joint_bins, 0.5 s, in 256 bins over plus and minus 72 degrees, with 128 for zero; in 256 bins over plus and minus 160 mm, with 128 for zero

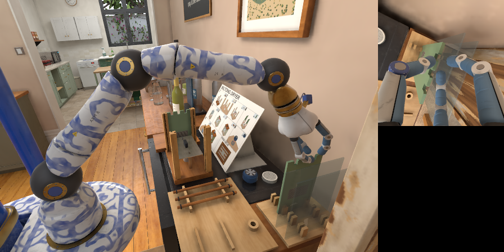R joints -10 39 -35 68 23 48 70, 723 -134 225, 49 -18 -85, -9 -98 15, 21, tips 0 -18 146, 16 9 146, -16 9 147. Torso joints 536. Base. Camera 302 -470 539, 21 87 -44, 96 -27 -6

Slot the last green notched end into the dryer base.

128 130 130 135 130 119 126 17 128 134 128 124 126 128 132 125 128 128 128 128 128
